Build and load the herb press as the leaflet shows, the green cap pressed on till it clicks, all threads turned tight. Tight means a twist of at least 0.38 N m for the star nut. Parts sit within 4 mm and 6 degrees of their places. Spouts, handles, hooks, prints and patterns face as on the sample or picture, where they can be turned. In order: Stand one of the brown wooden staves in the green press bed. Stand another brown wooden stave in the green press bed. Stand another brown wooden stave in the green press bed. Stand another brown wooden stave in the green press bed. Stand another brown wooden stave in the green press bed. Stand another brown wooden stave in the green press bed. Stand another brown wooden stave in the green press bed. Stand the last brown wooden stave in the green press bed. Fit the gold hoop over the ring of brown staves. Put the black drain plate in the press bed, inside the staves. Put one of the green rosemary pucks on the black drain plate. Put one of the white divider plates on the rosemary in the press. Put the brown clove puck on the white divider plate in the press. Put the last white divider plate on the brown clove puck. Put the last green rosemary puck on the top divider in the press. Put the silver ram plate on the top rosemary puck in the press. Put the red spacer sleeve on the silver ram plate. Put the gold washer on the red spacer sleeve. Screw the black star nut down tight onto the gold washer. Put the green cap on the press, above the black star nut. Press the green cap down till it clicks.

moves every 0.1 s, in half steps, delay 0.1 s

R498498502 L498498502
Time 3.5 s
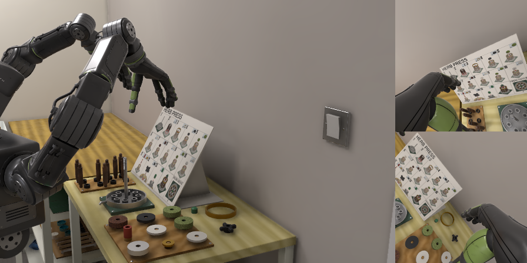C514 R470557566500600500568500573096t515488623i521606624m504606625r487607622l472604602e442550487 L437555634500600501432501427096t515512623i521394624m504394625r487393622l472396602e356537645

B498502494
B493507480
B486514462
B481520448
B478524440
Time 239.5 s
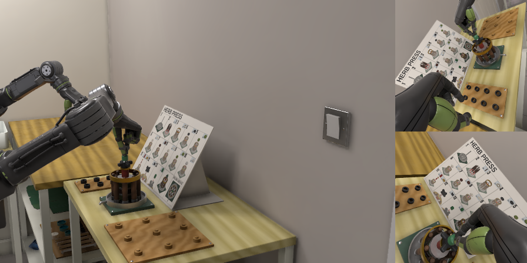C514 R444605621502600500556499583000t514543625i517553626m506544565r490542557l479541552e440559523 L394596675501600500406501533011t515472624i515434626m507457574r490460566l479461560e308584697

R503540496
Rm500500501r500500501
hold
hold
R504538497494502503500t502506498i501494498m500500501r500500501l501499501
R506538497t501496500i499503500m500500503r500500502l501499502
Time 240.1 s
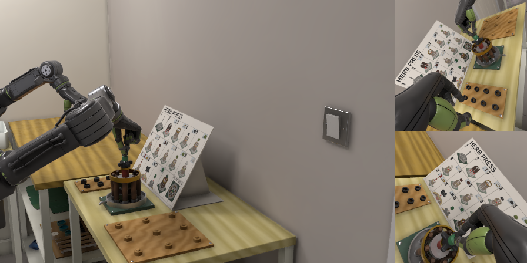C514 R444605621502600501556498583000t514543624i517554626m506544568r490541560l478541554e441560523 L393596674501600500406501533011t515472624i515434626m507457574r490460566l479461560e308584697

R506538497493502505500t501486500i499512500m500500505l500499504
R508538497t501483500i498515500m500500505r499500502l500499504
R506540497494500503500t501481501i498517501r499500502
R504534497t501481502i499509500r500500502
R503534496t501480503i500502500m500500501r500500502
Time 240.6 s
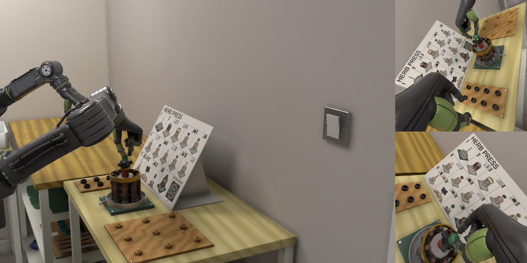C514 R445607621500600499557501582004t515536621i515567625m506544574r490541563l479539559e441560524 L394596675501600500406501533011t515472624i515434626m507457574r490460566l479461560e308584697

R501538494t501479504e502504502
R499544494t501478504
R499550494t501477505i500499500r500499501
R501552494t501475506
R501556494t502474506r500499501
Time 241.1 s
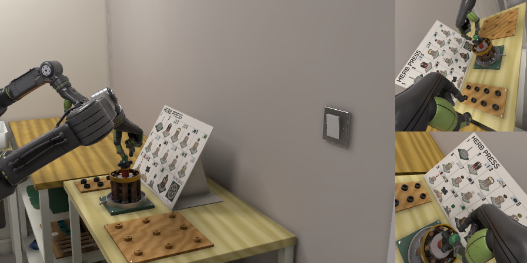C514 R445608621500600499557501582008t515533619i515569625m506544574r490541565l479539559e441560524 L393596675501600500406501533011t515472624i515434626m507457574r490460566l479461560e308584697

Rt502473506
R506502501500500500500t503470506i500502500
hold
Rt501496501
Rt498513499
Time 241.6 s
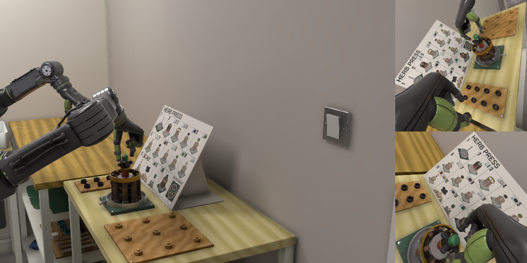C514 R446608622500600499556501583035t517507626i515570625m506544574r490540566l479539559e441560524 L394596675501600500406501533011t515472624i515434626m507457574r490460566l479461560e308584697

Rt498516499
hold
Rt500506499i500498500
R498498498i500497500
R497500496t500503499i500498500
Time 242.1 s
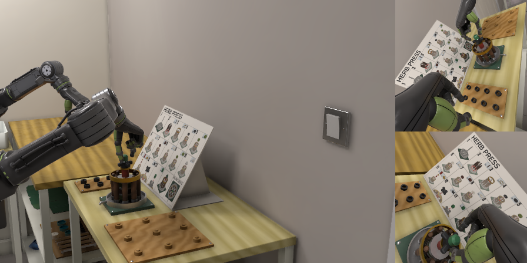C514 R446608622500600499556500583020t515522625i515570625m506544574r490540566l479539559e441560524 L394596675501600500406501533011t515472624i515434626m507457574r490460566l479461560e308584697

R493500493t500504499i500497499m500500499
R493500493t499501500i499500500m500499500
R493500493t500503500i500496500m500500499
R495500493500498498500t500507498i501492498m500500497r500500497l500501498
Rt500499500i500501500m500501500r500500501l501500500
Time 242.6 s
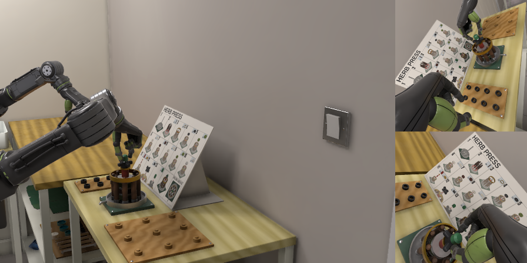C514 R445609621500600499556500583015t515526624i515567625m506543574r490540566l479539559e441560523 L394596675501600500406501533011t515472624i515434626m507457574r490460566l479461560e308584697

Rm500500501r500500501l500500501
R497498496i499505501
hold
R498498498t500503500i500497500
R500500498t500505500i500495500
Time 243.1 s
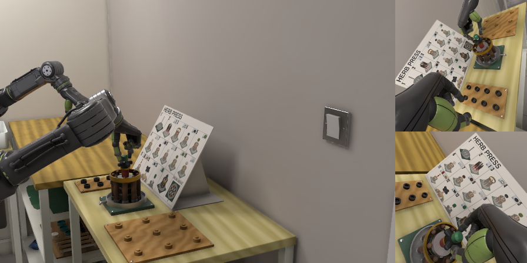C514 R444609620501600499556500583016t515525624i515569625m506544574r490540566l478539560e441560523 L394596675501600500406501533011t515472624i515434626m507457574r490460566l479461560e308584697

R502502498500502502500i500495500
R500502498t500503500i500495500
R498500498500500500500t500503500i501495500
Ri500499500
Rt500503500
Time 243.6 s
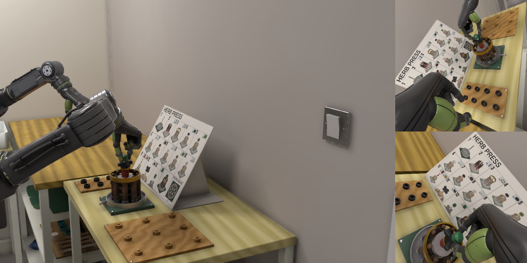C514 R444609621501600499556500583008t515531624i515563626m506544574r490540566l478539560e441560523 L394596675501600500406501533011t515472624i515434626m507457574r490460566l479461560e308584697

Rt500504499i501492498r500500499l501500499
Rt501511497i503484495m500500497r500500497l501500497
R500498498t502518494i504478492
R498496498m500500497r500500497l501500497
R498494498i503479492m500500497r500500497l501500497
Rm500500497
